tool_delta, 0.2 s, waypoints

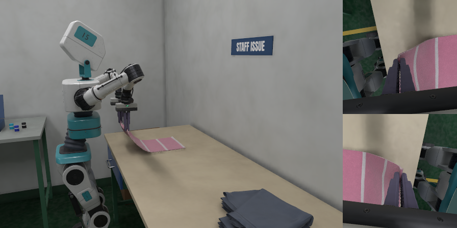R -289 466 1724, -3 100 -1, -94 -3 -34, 5. L -365 465 1936, -3 100 -1, 94 3 33, 4. Base. Camera 1441, 0 21 98, 100 2 0

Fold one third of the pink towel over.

R500500497500500500499 L500500497500500500501 B500500500
